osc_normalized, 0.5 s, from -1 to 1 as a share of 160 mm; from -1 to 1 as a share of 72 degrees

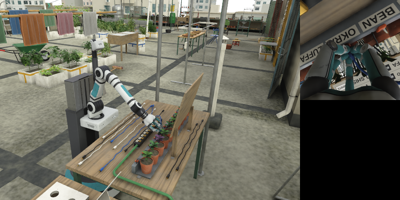R 705 -47 85, 74 17 -65, 63 17 76, 13, tips 0 -13 142, 11 -1 144, 11 10 144, -11 11 144, -12 0 144. Base. Camera 1238 -1428 983, -38 83 -40, 91 42 3

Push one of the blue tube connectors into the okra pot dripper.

[0.003, 0.002, 0.003, -0.003, 0.002, -0.001, 0.79, 0.000, -0.064, 0.029, 0.112, -0.028, 0.057, 0.059, 0.075, 0.052, -0.067, 0.081, 0.051, -0.110, -0.024, 0.054, -0.002, 0.000, 0.000]
